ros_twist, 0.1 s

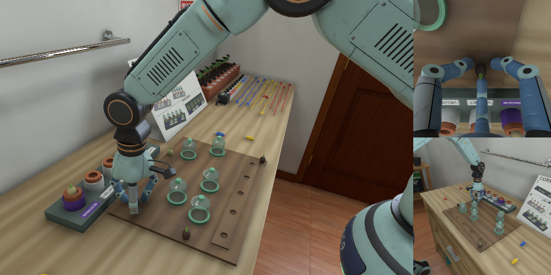R 559 73 27, 0 -1 -100, 46 89 -1, 31, tips 0 -24 147, 20 12 147, -21 12 146. Base. Camera 279 454 481, 26 -83 -49, -93 -35 11

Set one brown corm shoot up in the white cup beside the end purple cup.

twist: {linear: {x: 0.000, y: 0.000, z: 0.000}, angular: {x: 0.00, y: 0.00, z: 0.00}}
gripper: {position: 0.024}
thumb: {thumb_x: 0.000, thumb_y: 0.064, thumb_z: 0.002}
index: {index_x: -0.057, index_y: -0.032, index_z: 0.005}
middle: {middle_x: 0.047, middle_y: -0.022, middle_z: 0.010}
cmd_vel: {linear: {x: 0.000, y: 0.000}, angular: {z: 0.00}}
